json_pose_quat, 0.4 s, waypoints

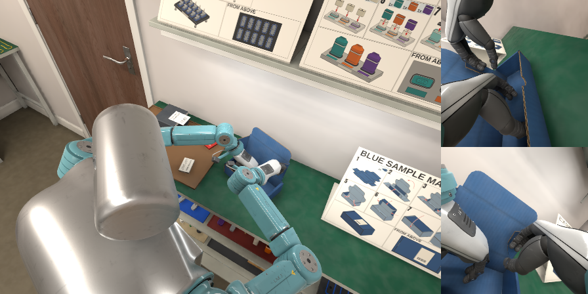R 578 -20 929, 42 5 -91, 88 -26 39, 25, tips 16 29 123, 21 67 125, 4 71 125. L 554 69 847, 7 1 -100, -39 92 -2, 66, tips 14 -4 124, 21 -84 126, 4 -86 125. Base. Camera 17 -292 1741, 48 46 -75, 72 -69 3
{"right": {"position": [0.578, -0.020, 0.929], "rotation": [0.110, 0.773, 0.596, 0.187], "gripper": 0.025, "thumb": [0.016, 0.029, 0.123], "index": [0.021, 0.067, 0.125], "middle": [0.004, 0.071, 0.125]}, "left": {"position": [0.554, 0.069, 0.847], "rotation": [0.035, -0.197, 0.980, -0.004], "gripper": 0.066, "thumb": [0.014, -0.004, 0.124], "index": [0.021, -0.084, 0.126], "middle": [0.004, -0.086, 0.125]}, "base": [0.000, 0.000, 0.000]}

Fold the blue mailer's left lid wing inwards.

{"right": {"position": [0.533, -0.072, 0.938], "rotation": [-0.034, 0.696, 0.705, 0.129], "gripper": 0.033, "thumb": [0.015, 0.023, 0.124], "index": [0.022, 0.071, 0.125], "middle": [0.004, 0.070, 0.125]}, "left": {"position": [0.553, 0.070, 0.833], "rotation": [0.034, -0.196, 0.980, -0.010], "gripper": 0.065, "thumb": [0.015, -0.007, 0.124], "index": [0.021, -0.087, 0.126], "middle": [0.004, -0.088, 0.125]}}
